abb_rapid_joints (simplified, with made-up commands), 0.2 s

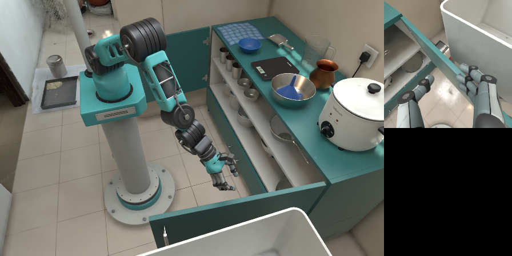R joints 66 52 101 -15 -14 71, 350 -558 320, 49 -49 -72, -71 -70 0, 39, tips 0 -33 122, 19 27 123, 0 21 123, -19 26 123. Camera 92 -972 1093, 19 65 -73, 96 -29 -1
MoveAbsJ [66.2,52.3,100.9,-14.9,-14.3,70.8], v10, fine, tool0;
g_MoveTo 39.3;
Set_thumb [0.0,-32.8,121.8];
Set_index [19.3,27.2,123.5];
Set_middle [0.0,21.3,123.2];
Set_ring [-19.3,25.5,123.4];

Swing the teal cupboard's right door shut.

MoveAbsJ [70.8,55.1,96.6,-15.9,-11.5,68.8], v300, fine, tool0;
g_MoveTo 30.5;
Set_thumb [0.0,-27.8,121.8];
Set_index [19.3,21.2,123.5];
Set_middle [0.0,16.3,123.2];
Set_ring [-19.3,20.5,123.4];
